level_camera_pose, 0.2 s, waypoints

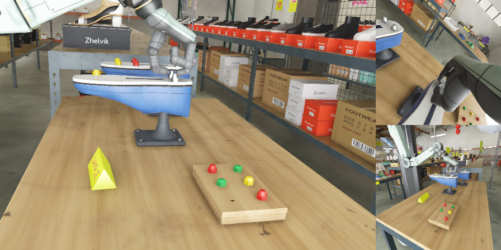R -30 135 858, -1 100 -1, 94 1 33, 8, tips 23 37 128, 24 76 131, 8 53 81, -13 49 72. Base. Camera 297, 2 29 96, 100 -6 0
R492534464499600499594501533008t500500500i500500500m500500500r500500500 B500500500

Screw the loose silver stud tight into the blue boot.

R493534465500600499581501559009t499500500m500500506r500500506
